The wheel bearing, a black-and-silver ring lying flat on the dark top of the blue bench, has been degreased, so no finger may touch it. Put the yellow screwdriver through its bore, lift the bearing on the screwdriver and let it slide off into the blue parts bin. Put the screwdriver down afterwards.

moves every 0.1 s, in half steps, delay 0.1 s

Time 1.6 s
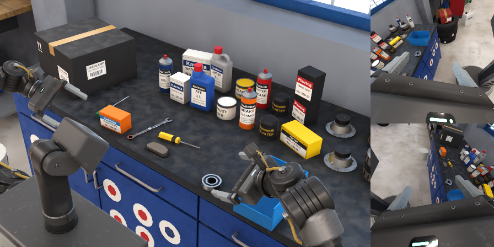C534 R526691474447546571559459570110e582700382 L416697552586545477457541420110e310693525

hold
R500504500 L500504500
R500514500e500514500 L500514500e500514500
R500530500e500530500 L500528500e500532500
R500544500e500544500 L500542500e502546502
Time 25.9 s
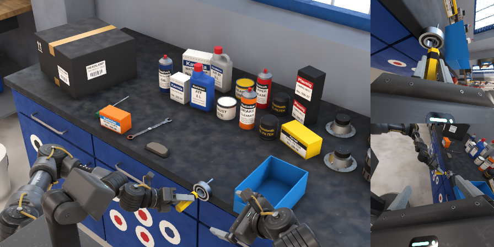C534 R526723474447546571559459570110e582733382 L504783553588534532546424455029e386750566

L520408492509500506500e547398508
L529406489511500508500e562384498
L533402488512500511500e572372488
L537408487513498515500e576376477
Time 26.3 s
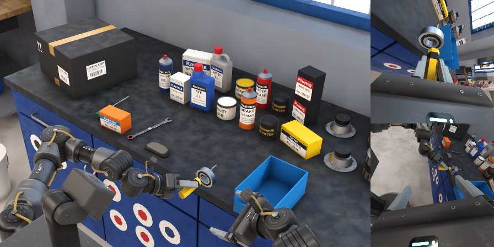C534 R526723474447546571559459570110e582733382 L508765551587537534550429450029e397728566

L544414486515498517500e582382466
L550432486516498520500e586400458
L557450483518498522500e591418451
L565470481520500524500e599434443
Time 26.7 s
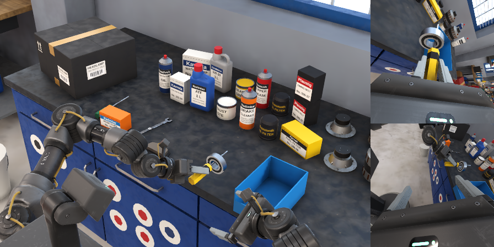C534 R526723474447546571559459570110e582733382 L516751549582543538557439445029e410711561

L571484480521500527500e603448437
L574494478523500527500e606458430
L572496476525500528500
L572498476525500528500
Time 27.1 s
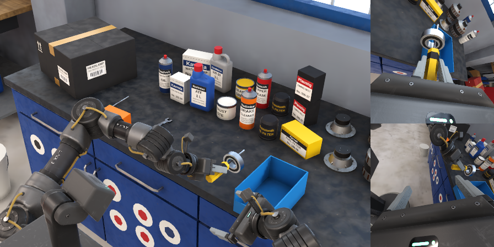C534 R526723474447546571559459570110e582733382 L530747545572553544567459439029e430699548

L574496478523500529500
L576500479523502529500
L571500480523502527500
L559500481520502520500
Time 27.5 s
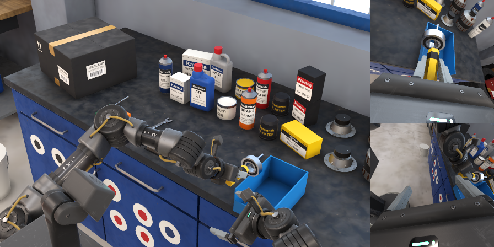C534 R526723474447546571559459570110e582733382 L545747540561560553573484434029e450696531

L542498486515500515500
L522498494511500508500
hold
L500498502
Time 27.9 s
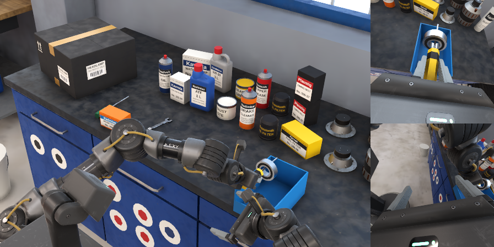C534 R526723474447546571559459570110e582733382 L555748537553561559574500433029e461697516

hold
hold
L500522498493500505500
L498546500485500511500
